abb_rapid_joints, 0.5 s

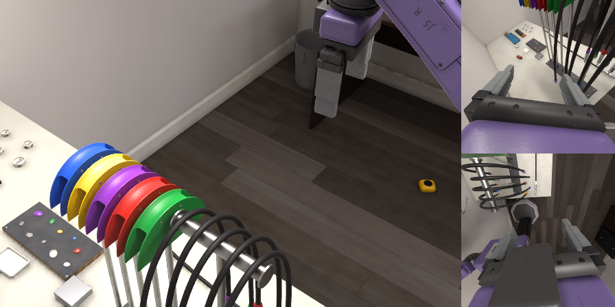R joints 169 -10 -31 59 127 157 89, 415 -319 1458, 0 0 -100, 0 -100 0, 94. L joints 170 13 13 134 -46 26 157, 516 90 1165, 73 -52 -45, -68 -59 -42, 94. Torso joints 800. Camera 205 318 1916, 39 -64 -66, -85 -52 0
T_ROB_R: MoveAbsJ [169.5,-9.6,-31.2,58.9,127.4,156.8,89.2], vmax, fine, tool0;
T_ROB_R: g_MoveTo 94.0;
T_ROB_L: MoveAbsJ [170.3,12.8,13.3,134.0,-45.7,26.4,157.4], vmax, fine, tool0;
T_ROB_L: g_MoveTo 94.0;
Set_torso [800.2];

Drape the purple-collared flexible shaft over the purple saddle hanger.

T_ROB_R: MoveAbsJ [169.5,-10.9,-32.5,61.2,131.7,153.2,91.3], vmax, fine, tool0;
T_ROB_L: MoveAbsJ [169.1,11.9,13.0,134.1,-45.6,28.3,156.3], vmax, fine, tool0;
Set_torso [841.1];
